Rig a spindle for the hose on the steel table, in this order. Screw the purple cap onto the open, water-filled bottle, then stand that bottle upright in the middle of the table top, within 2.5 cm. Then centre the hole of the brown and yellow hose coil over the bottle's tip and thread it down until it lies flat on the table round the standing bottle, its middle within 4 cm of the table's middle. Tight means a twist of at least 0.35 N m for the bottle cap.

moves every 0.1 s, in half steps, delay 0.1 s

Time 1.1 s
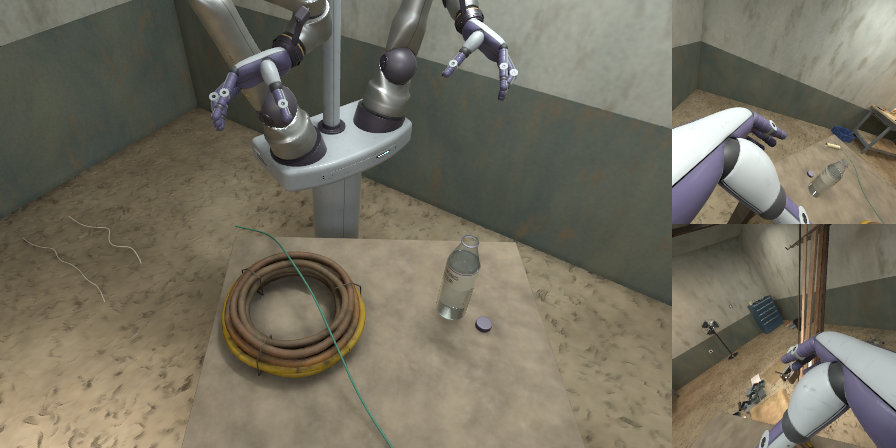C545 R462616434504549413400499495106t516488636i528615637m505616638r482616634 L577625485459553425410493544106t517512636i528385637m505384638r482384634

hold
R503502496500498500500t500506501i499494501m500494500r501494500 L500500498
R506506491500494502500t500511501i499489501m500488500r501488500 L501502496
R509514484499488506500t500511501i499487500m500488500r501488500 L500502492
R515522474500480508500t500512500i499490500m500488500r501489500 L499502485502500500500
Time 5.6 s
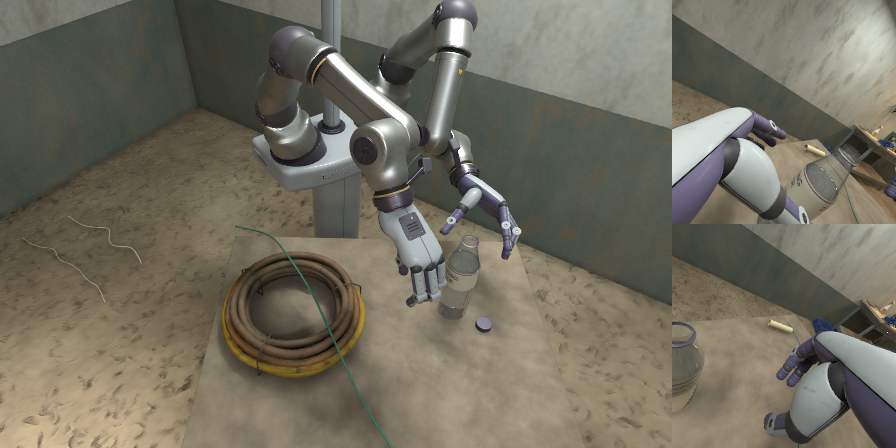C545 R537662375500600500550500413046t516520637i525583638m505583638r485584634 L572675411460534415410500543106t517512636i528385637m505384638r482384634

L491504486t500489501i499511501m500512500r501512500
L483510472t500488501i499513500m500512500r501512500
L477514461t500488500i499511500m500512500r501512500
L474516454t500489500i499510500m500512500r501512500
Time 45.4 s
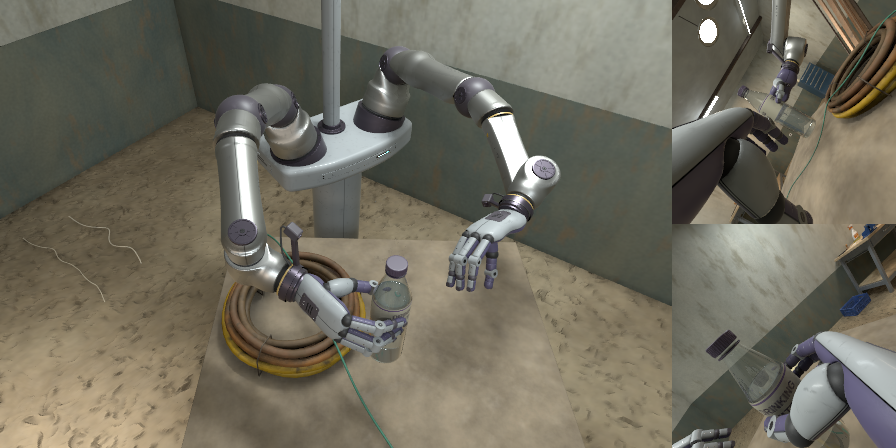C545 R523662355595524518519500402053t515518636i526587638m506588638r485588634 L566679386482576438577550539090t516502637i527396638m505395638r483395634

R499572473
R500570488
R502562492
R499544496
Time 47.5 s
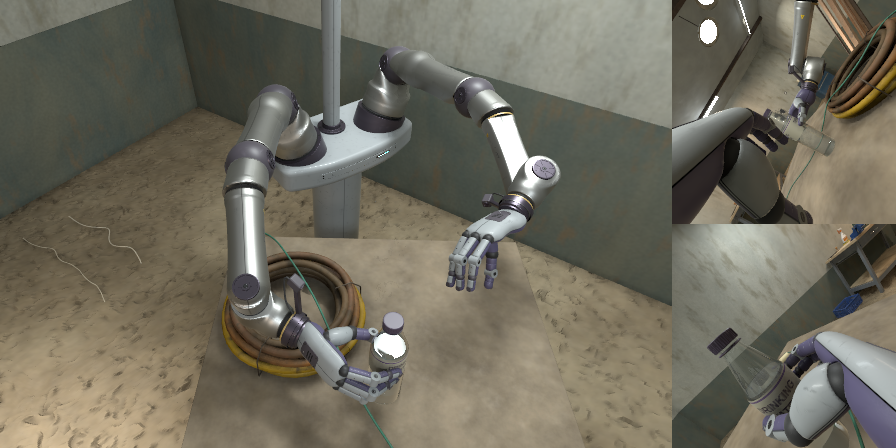C545 R523682349596524515516499401053t517518637i526588638m505588638r485587634 L566679386482576438577550539090t516502637i527396638m505395638r483395634

Rt500499500i500501500m500501500r500501500
Rt500499500i500501500m500501500r500501500
Rt500500499i500502500m500502500r500502500
Rt500499500i500502500m500502500r500503500
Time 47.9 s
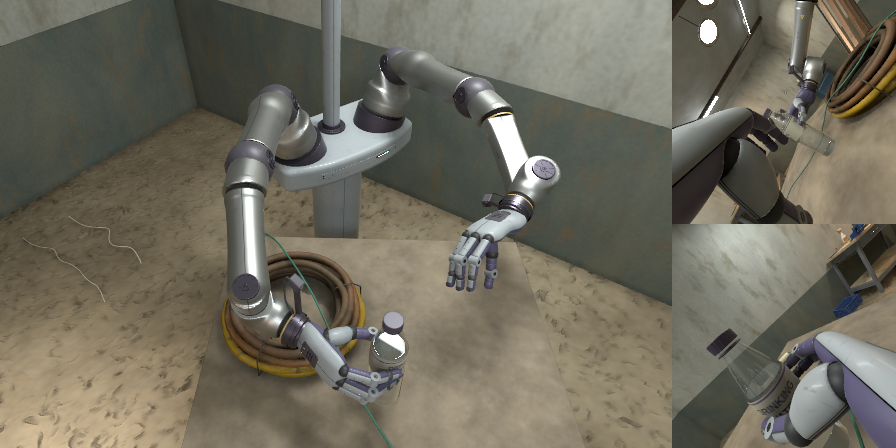C545 R523682349596524515516499401059t517515637i526590638m506590638r485589634 L566679386482576438577550539090t516502637i527396638m506395638r483395634

Rt500494500i501506500m500506500r499506500
Rt500487500i501512500m500512500r499511500
Rt499484500i501515500m500515500r499515500
Ri501510500m500510500r499511500
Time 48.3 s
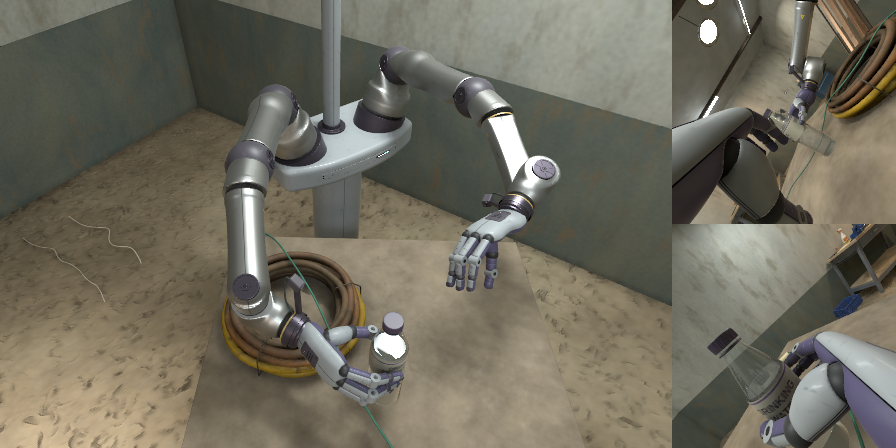C545 R524682349596524515516499401071t517509637i527596638m505596638r484595634 L566679386482576438577550539090t516502637i527396638m505395638r483395634

Rt499495500i500503500m500503500r500505500
Rt500499500i500499500
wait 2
R492504500t500503500i500497500m500498500r500497500 Lt500496500i500503500m500503500r500504500
R484504499t500504500i500498500m500500499 Lt500491500i499508500m500509500r501509500
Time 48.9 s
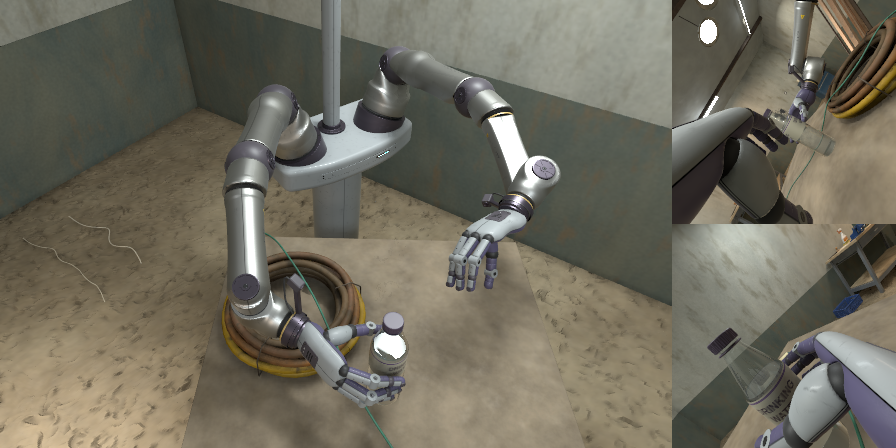C545 R523682349596524515516499401091t516498637i527604638m505605638r483606634 L566679386482576438577550539090t516502637i527396638m505395638r483395634

R468498496502500500500t500513501i500493501m500497500r500497500 Lt500488500i499511500m500512500r501512500
R454492493t500502500i500499500m500500499 Lt500488500i499511500m500512500r501512500
R440486492500500502500t500509500i500495500m500496500 Lt500489500i499511500m500512500r501512500
R434484495498498502500t500495499i500502499m500499500 Lt500490500i499511500m500511500r501511500
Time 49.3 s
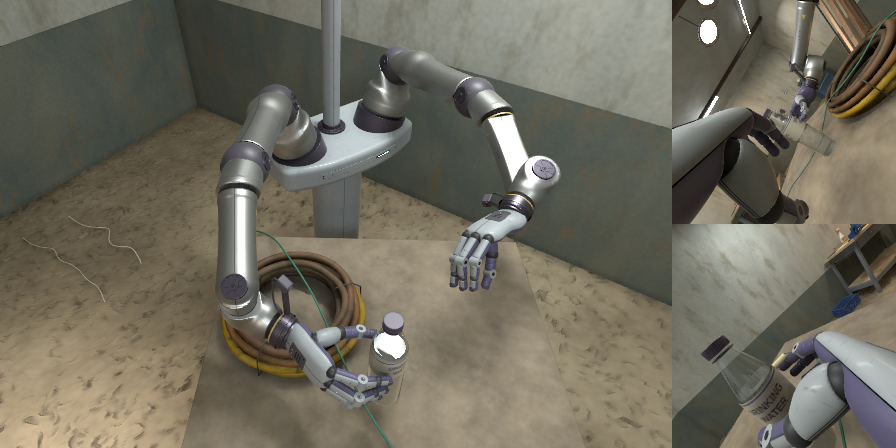C545 R516681348596524515516500401080t517506637i527600639m505603638r484602634 L566679386482576438577550539064t516489637i526408638m506408638r485409634

R436484504493496505500 L496500499t500492500i500505500m500505500r500505500
R442486515488494510500 L490500498t500498500i499505500m500504500r500504500
R447484530483492515500t500497500i500501500 L478498498t500498500
R451486541480492520500 L468498498t500496499i500505499m500503499
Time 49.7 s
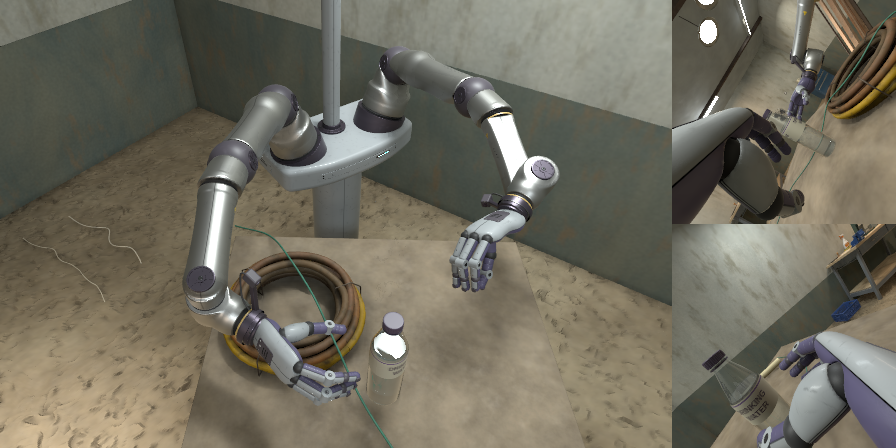C545 R502678350594530516519494402083t516502636i527601638m505602638r484602634 L564679386482576438577550539048t516481637i525416638m505417638r485417634

R458486547475490522500 L456496497t500499500i500501500m500501500
R457488551473488523500 L444494497500502500500t500499500
R457490553475488524500 L434494495
R458488555475488522500 L427494496
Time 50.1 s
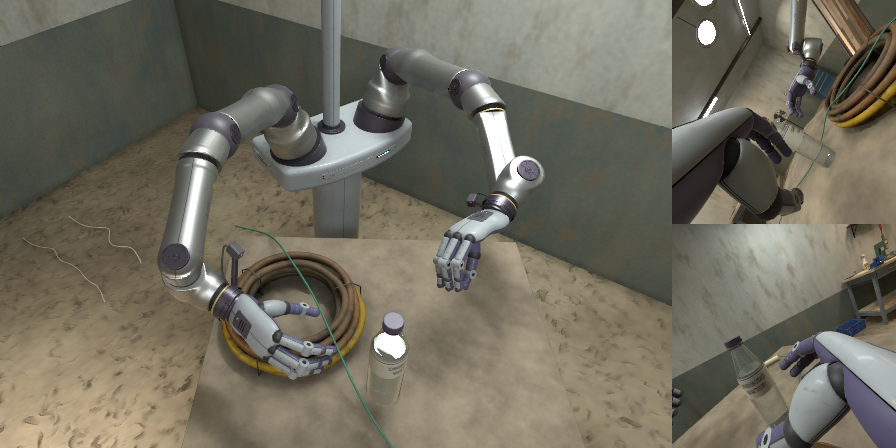C545 R493676359588546516526482405084t516501637i527601638m506602638r484602634 L555678386482576438577550539044t516479637i525419638m506418638r485418634

R457488555475488522500 L425492497
R459488553475488524500 L427492500
R458490555475490524500 L424494501
R458492557475490524500 L424494501
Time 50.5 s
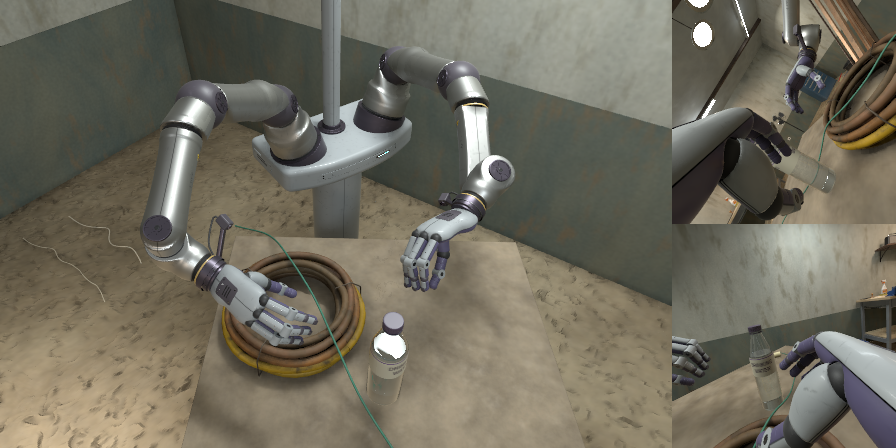C545 R484674371577562512538469413084t516501637i527601638m505602638r484602634 L540677385481576438577550539044t516479637i525418638m506418638r485418634

R458492555475488524500 L426494502500500502500
R458492557475488524500 L426496502
R458496557475488522500 L424496503
R460498557475488522500 L425498506
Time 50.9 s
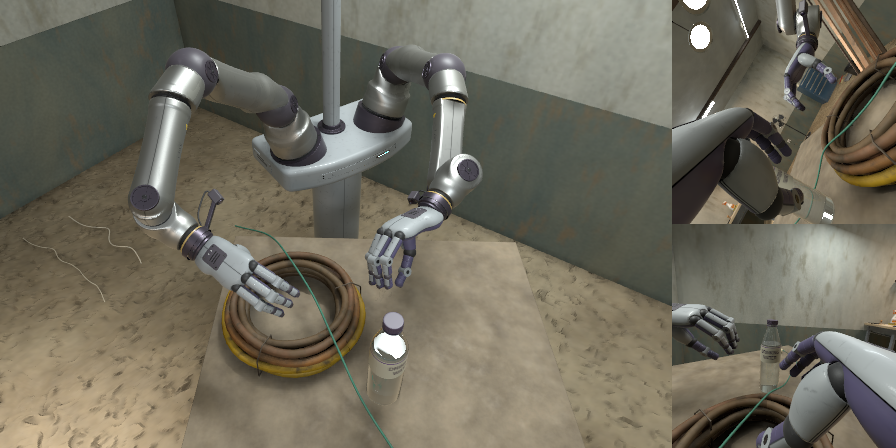C545 R473673384563578502552460424084t516501637i527601638m505602638r484602634 L521676385481576438577551539044t516479637i525418638m505418638r485418634

R460504557475488524500 L424500505
R460508557475488524500 L425504506
R458518557475490522500 L430508504
R458524557475490522500 L436508506
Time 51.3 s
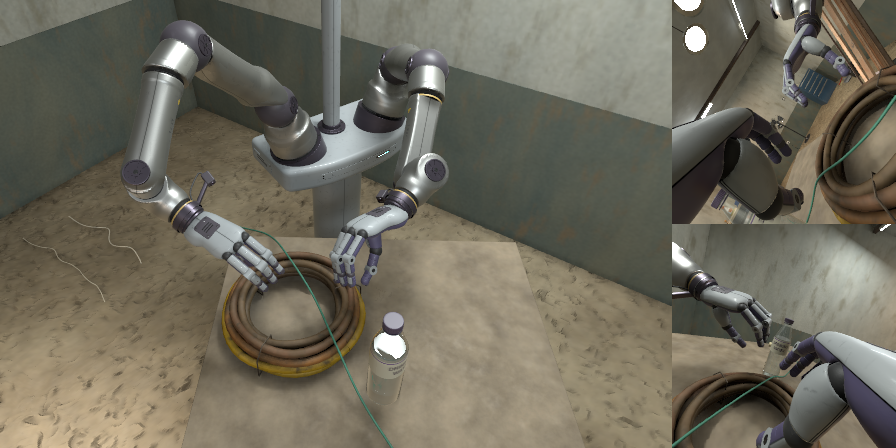C545 R464675394551586492563457436084t516501637i527601638m505602638r484602634 L507676387481576438577550539044t516479637i525418638m506418638r485418634

R464530550478490520500 L448510504
R469532545482490519500 L456510504
R477528532487492514500 L469508502
R486518520492496509500 L484504501
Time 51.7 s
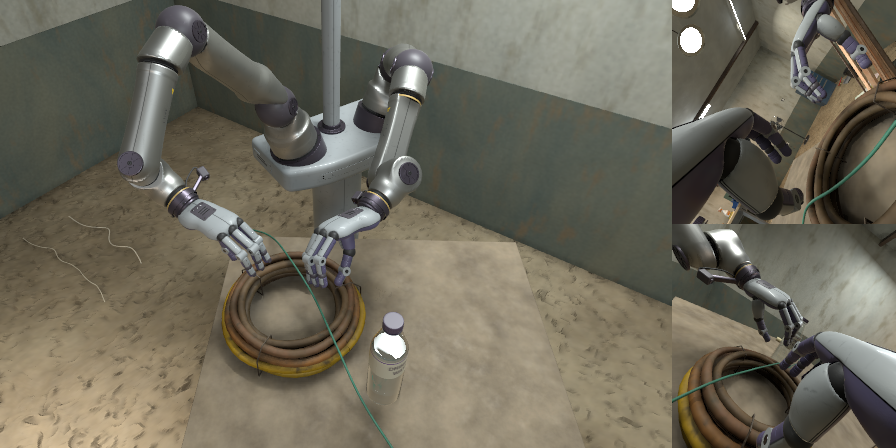C545 R456681405538590480574457448084t516501637i527601638m505602638r484602634 L495678388481576438577550539044t516479637i525418638m506418638r485418634

L492502500
R498502502
R498502500500500500500
hold
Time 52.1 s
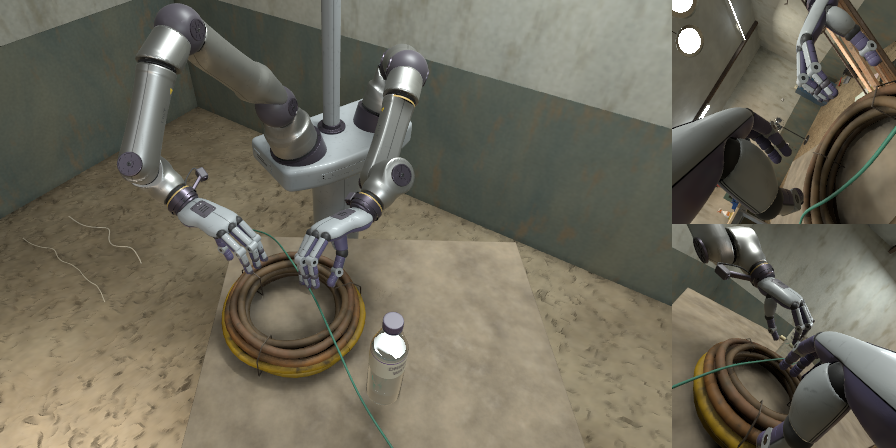C545 R453683408535591477576458451084t516501637i527601638m506602638r484602634 L493679388481576438577550539044t516479637i525418638m505418638r485418634

hold
R502510498 L504508501500502500500t500498500i500504500m500503500r500503500
R505524497 L505522503500506500500t500495500i499506500m500505500r500505500
R507540493 L511538506500510500500i499506500m500505500r500505500
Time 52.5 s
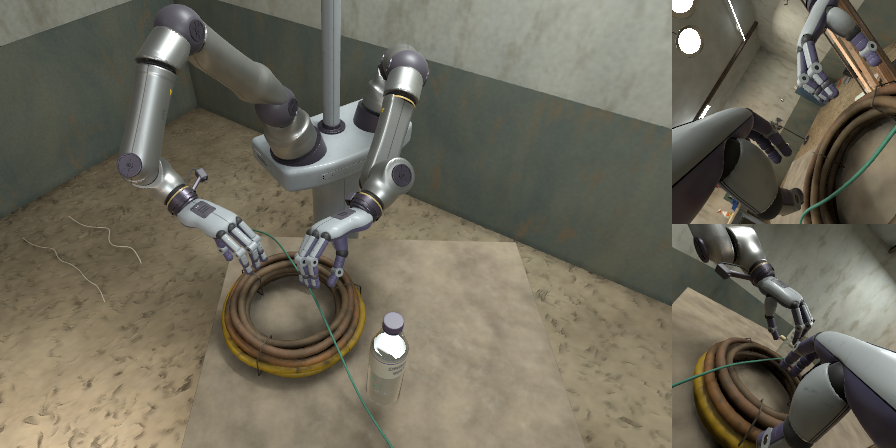C545 R454685407535591477576458451084t516501637i527601638m505602638r484602634 L493680388480576438578550538042t516478637i525420638m506420638r486419634

R507550493 L513548509500512500500t500496500i499506500m500505500r500505500
R505552495 L510550502500512500500t500496500m500505500r500504500
R502550498 L505546497500510500500t500496500
R500544498 L500538490500506500500t500498500i500502500m500501500
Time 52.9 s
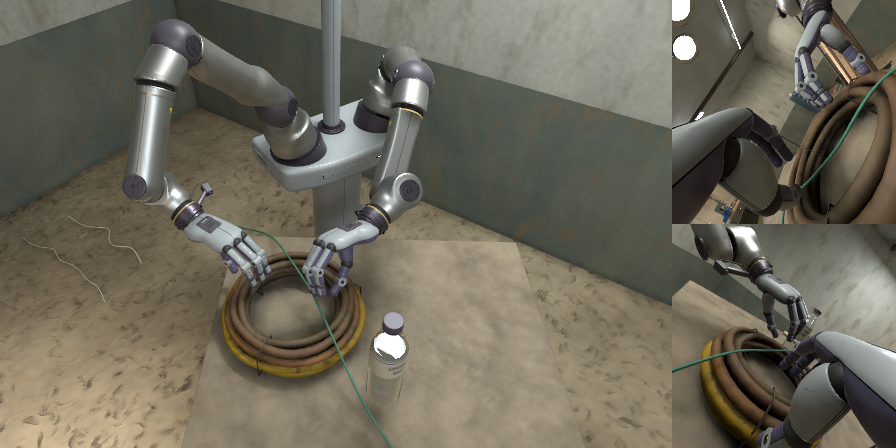C545 R455696406536591477576458451084t516501637i527601638m506602638r484602634 L495690389475576440581550531030t517473637i524427638m505426638r486425634

R500540500 L495528485t500493498i500505498m500502499r500501500
R500532500 L493520484t500499500i500500499m500500499
R500522500 L496512489i500498500m500499500
L499508494i500497501m500499501
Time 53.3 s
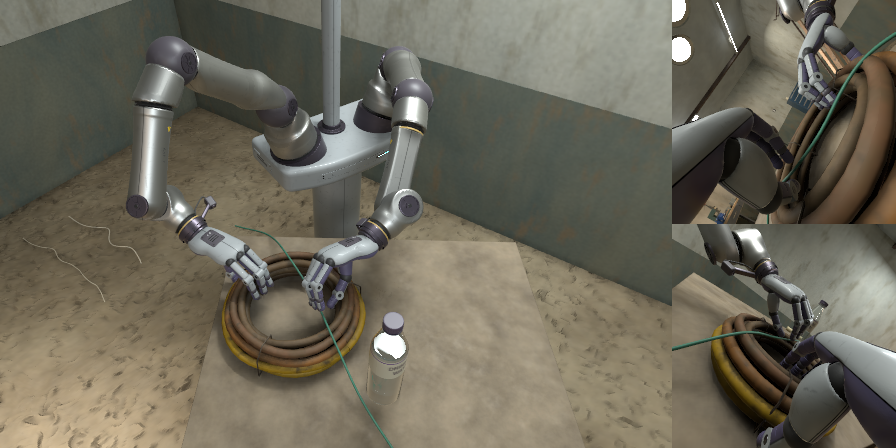C545 R455703406536591477576458451084t516501637i527601638m505602638r484602634 L494695386474576441581550530023t517468636i524430637m505428637r486427634

R500510500
R502508500 L500506498
Lt500503501
Rt499502500i500497500m500497500r500498500 Lt500499501i500503500m500503500r500503500
Rt500505500i499494500m500495500r500495500 Lt500496501i500505500m500506500r500505500
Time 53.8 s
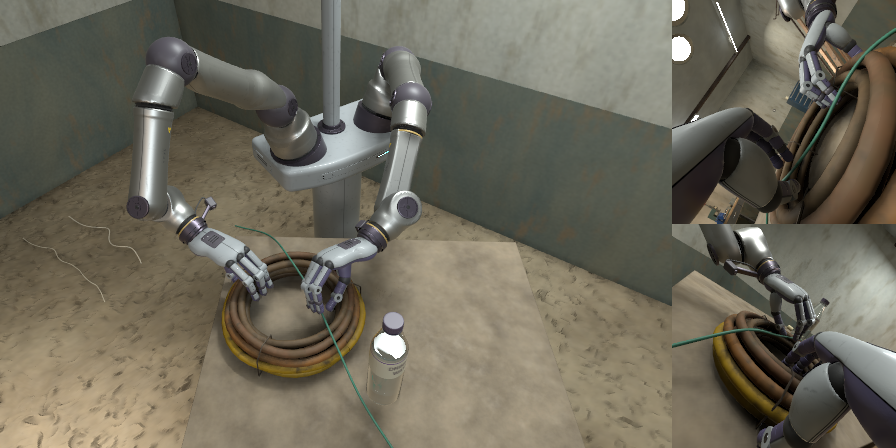C545 R455703406535591478577459451082t517503637i527601638m506602638r484602634 L494695386475576441581550530025t517468637i524427638m505427638r486427634

Rm500495500 Lt500495500i500505500
Rt500505500i499494500m500495500r500495500 L500502500t500494500i500505500m500506500r500505500
Rt500505500i499495500m500495500r500495500 Lt500494500i500505500m500506500r500505500
Rt500505500i499495500m500495500r500495500 Lt500495500i500505500m500506500r500505500
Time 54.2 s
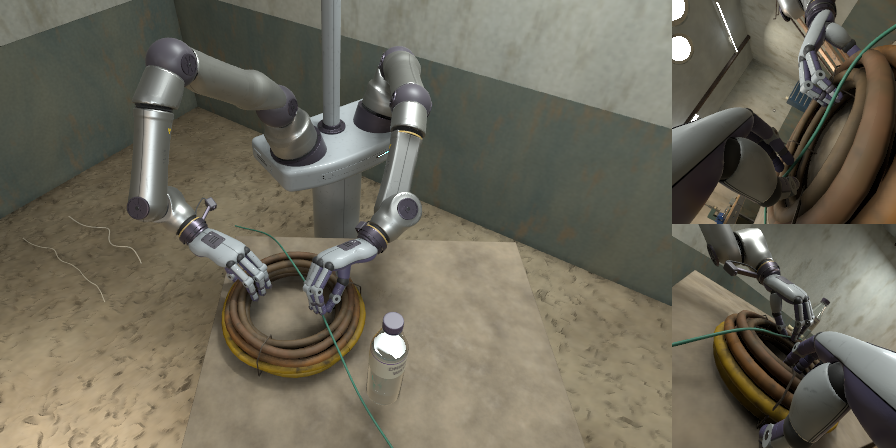C545 R455704406535591478577459451070t517508637i526594638m505596638r484597634 L494696386474576441581550530012t517463637i524434638m506434638r487433634

Rt500505500i500495500m500495500r500495500 Lt500494500i500505500m500506500r500505500
Rt500505500i500495500m500495500r500495500 Lt500494500i499505500m500506500r500505500
Ri500495500m500495500r500495500 Lt500494500i499505500m500506500r500505500
Rt500499500i500495500m500495500r500499500 Lt500493499i499506499m500506499r500505500
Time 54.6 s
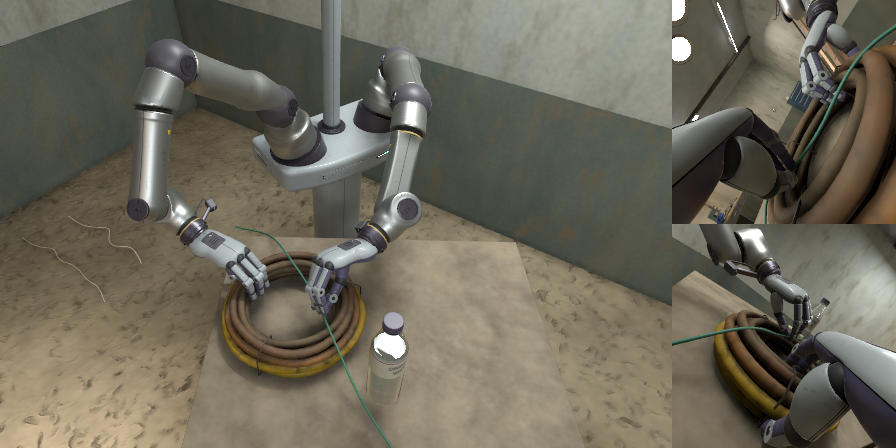C545 R455704406535591478576458451060t517513637i526589638m506590638r485591634 L494696386474576441581550530001t517457638i523439638m505441638r487438634

Ri500495500m500495500r500501500 Lt500492499i499507499m500506499r500505500
Ri500495500m500495500 Lt500496499i499508499r500505500
Ri500501500m500495500 Lt500488496m500504498r500504500
Ri500501500m500495500 Lt502474490i499515494m500508496
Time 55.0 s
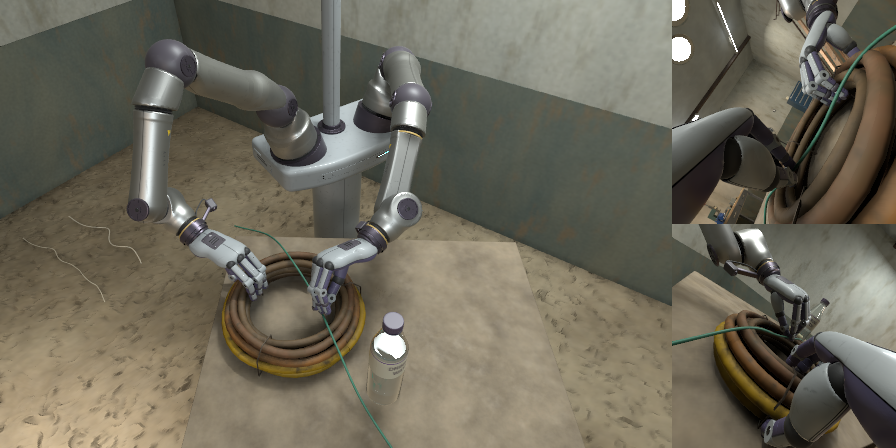C545 R455704406535591478576458451055t517512637i525583638m505583638r485591634 L494696386474576441581550530000t517458639i523441639m505446639r488445634

Rm500498500 Lt504461483i498521490m500511494
Rt500514499i499492499m500497499r500498500 Lt504458481i498523490m500512494
Rt501527496i499485497m500493497r500496500 Li498523489
Rt503536492i498480495m500489496r500495499 Lt504460481i498524489
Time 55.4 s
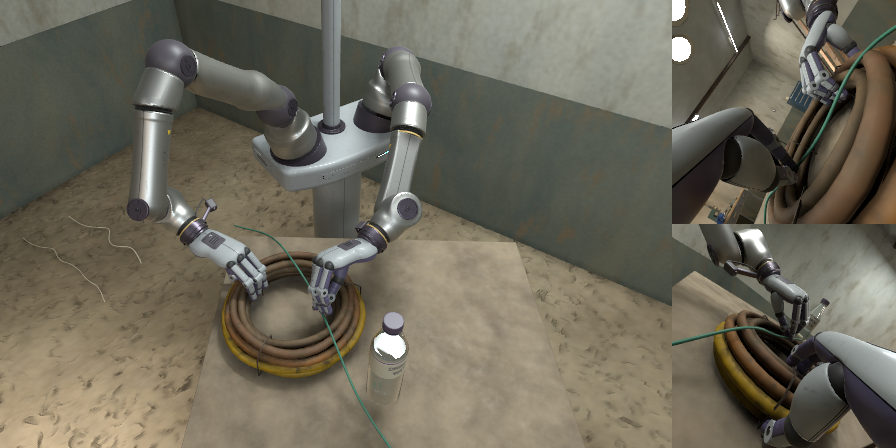C545 R455704406535591477576458451052t516514637i525582638m505582638r485591634 L494696386474576441581550530000t517456638i523440639m505446639r488447634

Ri499482496r500495499 Lm500512493
Rt503535492i499483497m500487497r500495499
Rr500495500 Li498525489
hold
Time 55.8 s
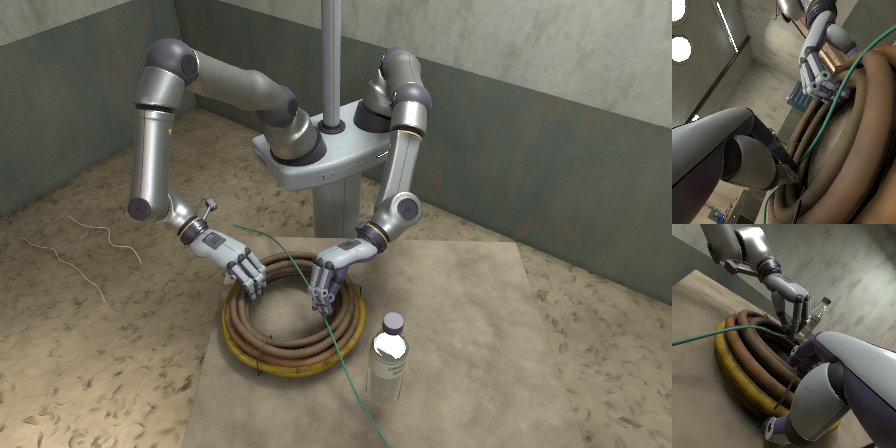C545 R455704406534591478577460451049t516516637i525580637m505581638r485588633 L494696386474576441581550530000t517455638i523440639m506446639r488447634

hold
Li498524489
Lt503472488i499515493m500504496r500496501
Lt501495496i500498499m500492499r499489501
Lt501507498i501494498m500481502r499484501
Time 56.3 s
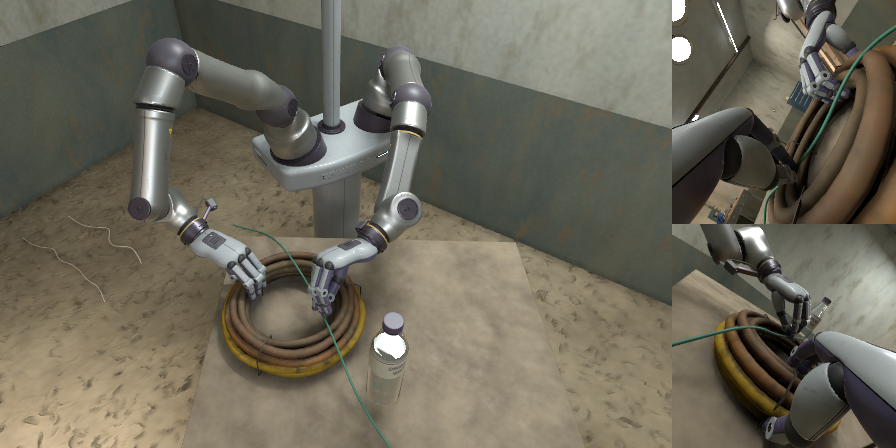C545 R455704406534592478577460451049t516515637i525579637m505580638r485588634 L494696386474576441581550530000t517455638i523439639m506444638r488443635

Lt500515499i501488499m500484500r499489499
Lt500519500i501489499r499493499
Lt499511500i501494500m500498498r500495499
Lt499503500i500499500
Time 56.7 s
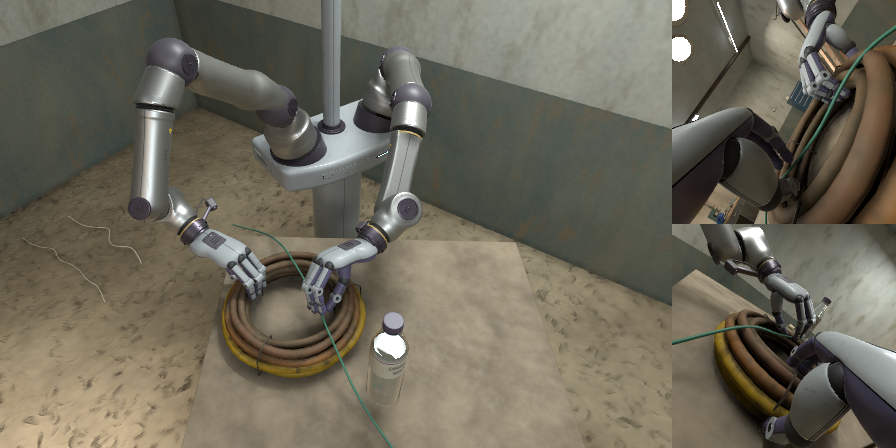C545 R455704406534592478577460451049t516515637i525580637m506581638r485588634 L494696386474576441581550529024t517468636i524427638m505428638r487430634

hold
Lt499503501i500501500
hold
Lt499504501
hold
Lt499505501
L502504500
L498508500
L496512501
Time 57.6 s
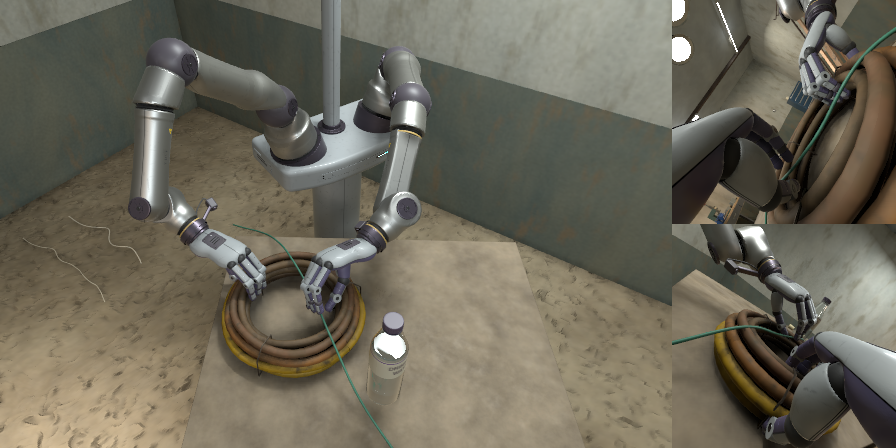C545 R455704406534592478577460451049t516515637i525579637m505581638r485588634 L493696386474576441581550530023t516468637i524428638m505428638r486428634

Rt504536492m500488496 L496516501t500505501
L496514501
hold
L500510500t502505501
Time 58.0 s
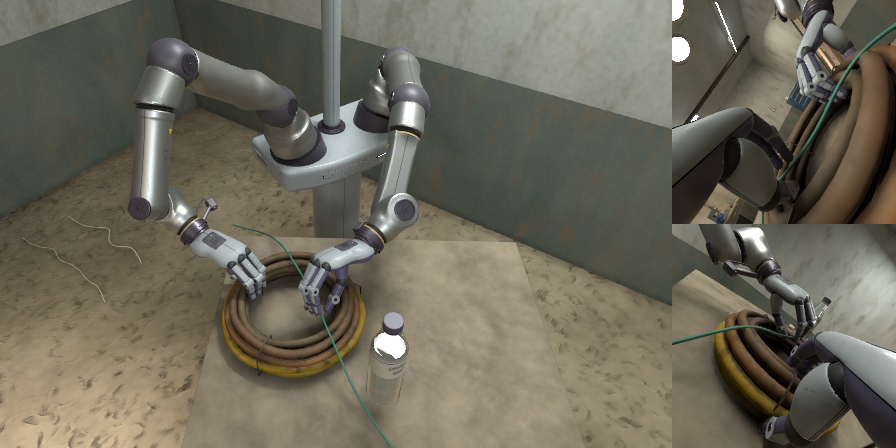C545 R455704406534592478577460451048t516515637i525580637m505581638r485588634 L492697386475576441581550530024t515468637i524428638m505428638r486428634

hold
Lt503505500
L500508500t503498500i500503500m500502500r500503500
L496510499t502495500i500505500m500504500r500505500
L492510498m500504500
L490506498t500496500i500505500m500504500r500505500
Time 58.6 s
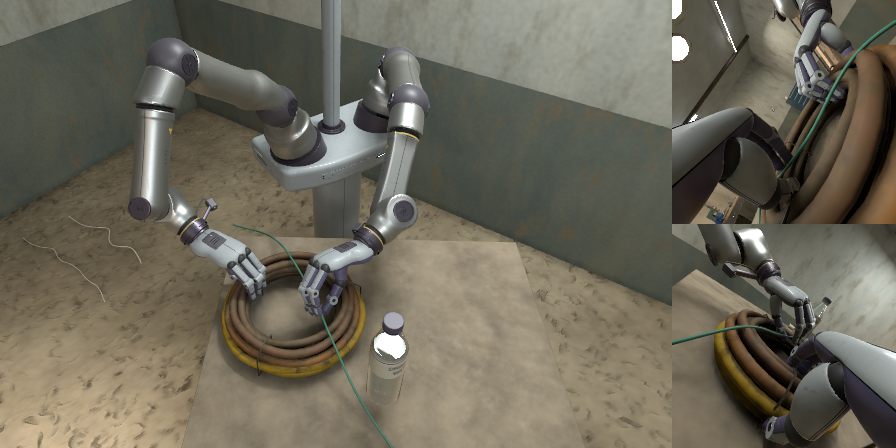C545 R455704406534592478577460451048t516515637i525580637m506581638r485588634 L492698386475577441581550530016t517464637i524432638m506432638r487432634

L490502500t500495500i500505500m500504500r500505500
Li500505500m500504500r500505500
L498500500t500496500i500505500m500504500r500505500
Lt500495500i500505500m500504500r500505500
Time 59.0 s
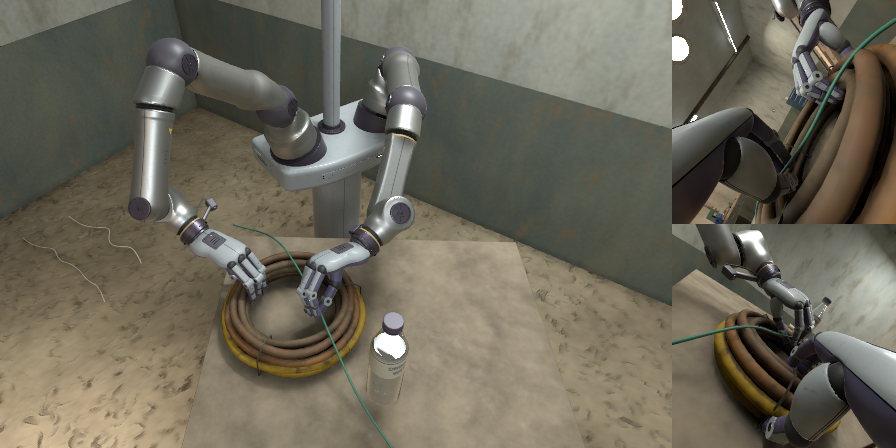C545 R455704406534592478577460451048t516515637i525580637m505581638r485588634 L490699386474576441581550530006t517459637i523438638m505436638r487438634

Lt500495500i500505500m500504500r500505500
Lt500495500i500505500m500504500r500504500
Lt500495500i500505500m500505501r500505500
Lt500494500i499506499m500505500r500506500
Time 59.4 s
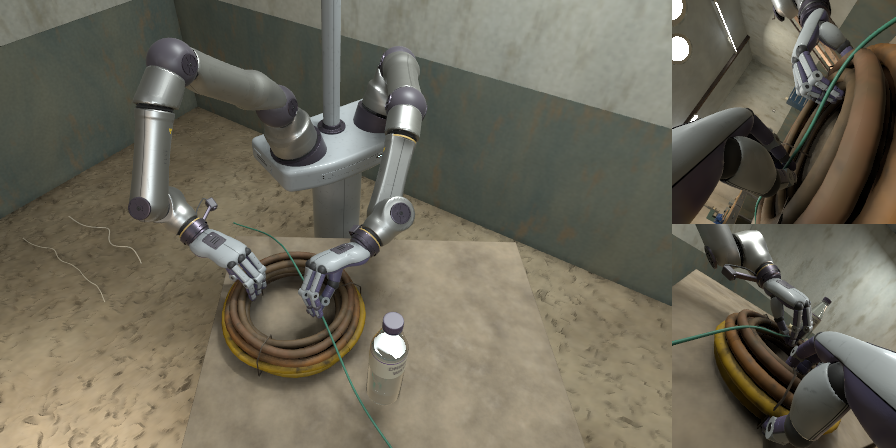C545 R455704406534592478577460451048t516515637i525580637m505581638r485588634 L490699386474576441581550530000t517455638i523443639m505442638r488442634

Lt500493499m500505500
Lt500491497i499506498m500502499
Lt502477491i499514495m500506497
Lt504466484i498521491m500510494
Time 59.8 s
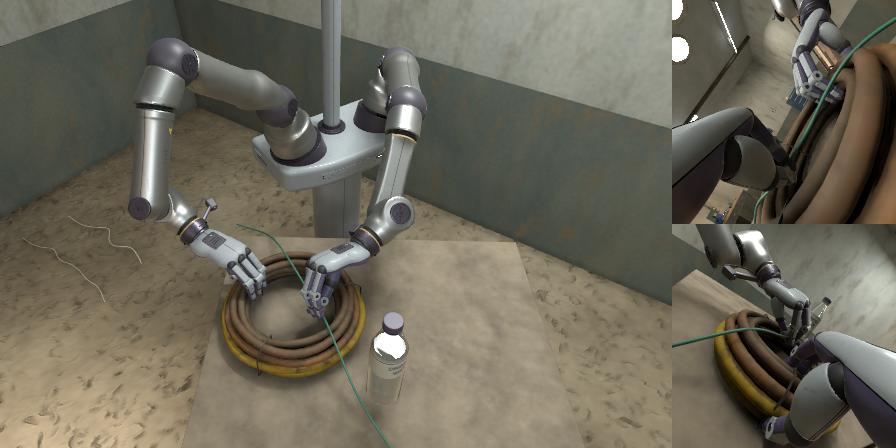C545 R455704406534592478577460451048t516515637i525580637m505581638r485588634 L490699386474576441581550529000t516455638i523444638m505444638r488445635

Lt505462481i498523489m500511494
hold
Lt505464482
L500498500
L500492500
L500484500
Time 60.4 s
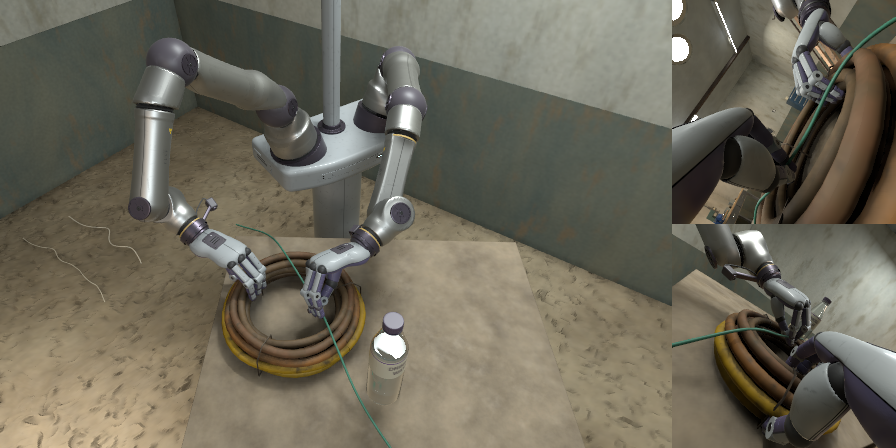C545 R455704406534592478577460451048t516515637i525580637m506581638r485588634 L490698386474576441581550530000t516453637i523445638m505445638r488446635

L502470502
L502458502
R492498500497500493500 L502446502
R480496500495500493500 L504444503
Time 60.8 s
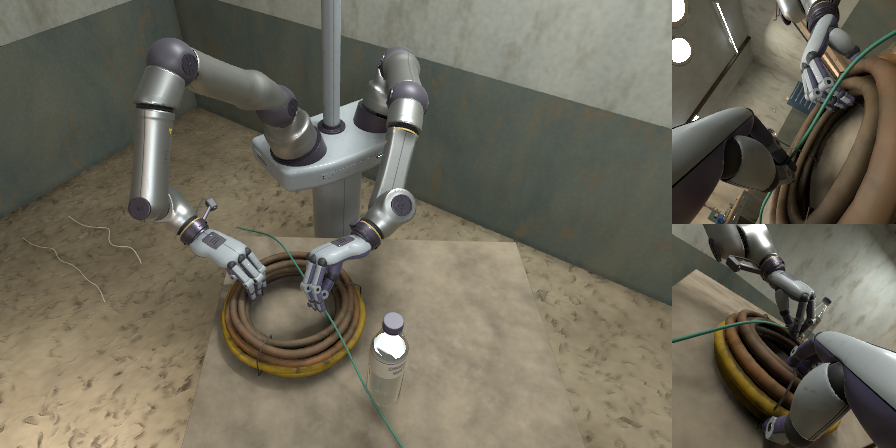C545 R455704406534592478577460451049t516515637i525580637m506581638r485588634 L491691386474576441581550530000t516453637i523445638m505445638r488446635

R459494500495502493500 L504448501
R439492500494502491500 L502458500
R421490499t505536491i499484497r499496499 L502474502
R409490496r499496499 L502486502
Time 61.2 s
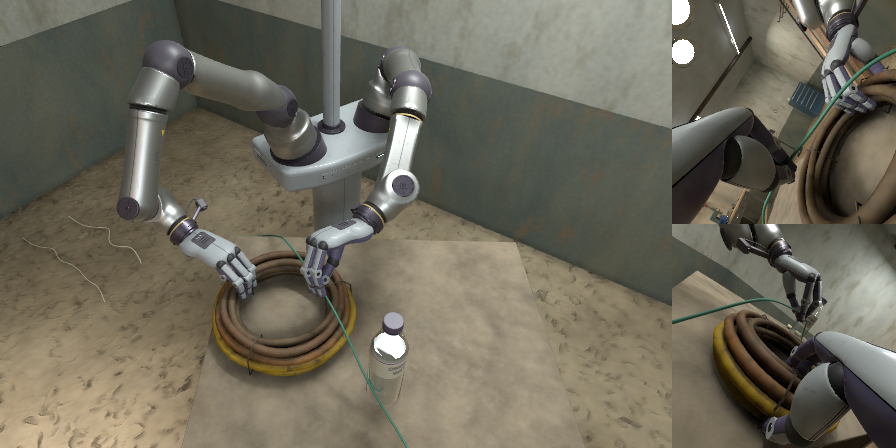C545 R446704406536591478577458452049t516515637i525580638m505580638r485588634 L491681386474576440581550530000t516453637i523445638m506445638r488446635

R407490498r499496500
R409488498
R415482497 L500502500
R423468499 L500506500
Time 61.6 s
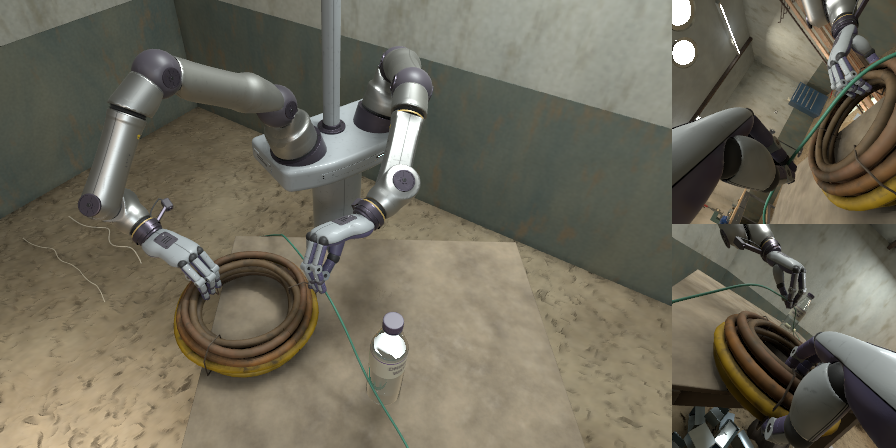C545 R426703406536591478577458451049t517514637i525579638m506579638r485587634 L491680386474576441581550530000t516453637i523445638m505445638r488446635

R443450499495500493500i499486496m500490496r499496499 L500516498
R462436498 L503526496
R482424498493498493500 L503538495
R494412499i499485497r499498500 L503544495
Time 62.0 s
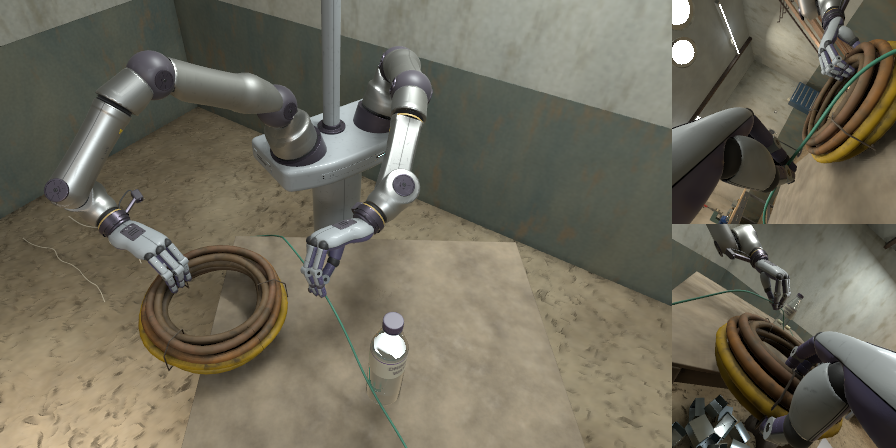C545 R415695405535591478577459451049t519514637i525579638m506579638r485585634 L492683386474576441581550530000t516453637i523445638m505445638r488446634

R500408498496498491500 L503548495
R500408498496498491500 L503548495
R498408498t501537491i499485496r499498500 L501546496
R498408498494496491500 L503540496
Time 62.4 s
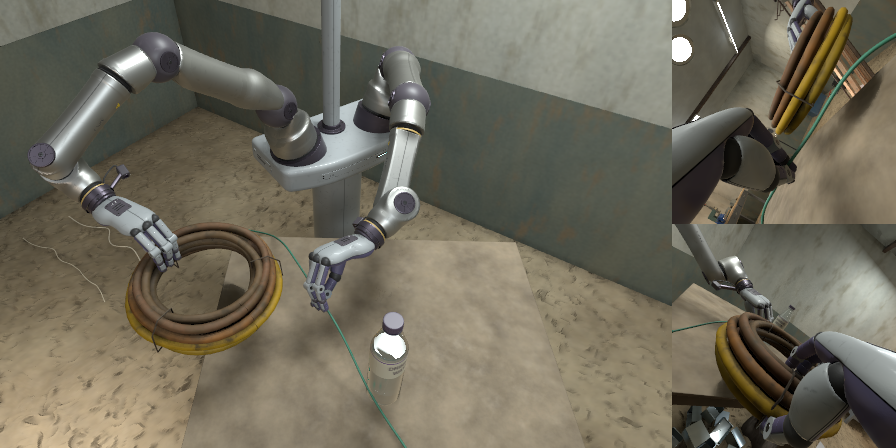C545 R414675405535591479578459452049t519514637i525580638m506579638r485585634 L492695385474576441581550530000t516453637i523445638m506445638r488446634

R498408500t500537491i499485496r499497500 L500536498
R500408498 L500530498
R498408498493498493500 L500524500
R498412498 L502518500
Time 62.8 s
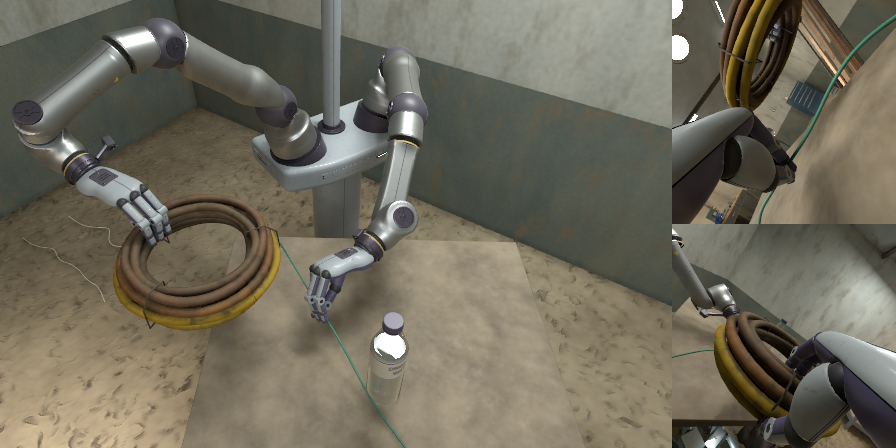C545 R414656404536591479578459454049t517513637i525579637m505579638r485586634 L492702384474576441581550530000t516453637i523445638m506445638r488446634

R500420500496498491500 L500514500
R500432498496498491500 L500510500
R498452498i500486497r499497499 L500504500
R500468500
